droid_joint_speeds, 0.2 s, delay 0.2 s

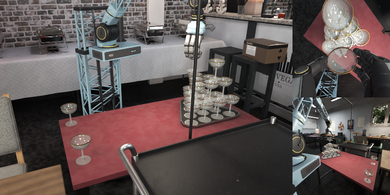R joints -15 31 -5 89 3 61 76, 760 141 381, 0 -1 -100, 39 -92 0, 80, tips 0 -49 176, 30 43 178, 0 54 178, -30 46 178. Torso joints 551. Base. Camera 1633 -997 689, -70 61 -39, 66 75 -1

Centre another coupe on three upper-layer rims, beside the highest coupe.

[-0.05, 0.08, 0.01, -0.04, 0.00, -0.04, 0.06, 0.57, 0.000, 0.000, 0.000, 0.000, 0.000, 0.000, 0.000, 0.000, 0.000, 0.000, 0.000, 0.000, 0.000, 0.000, 0.000, 0.00]
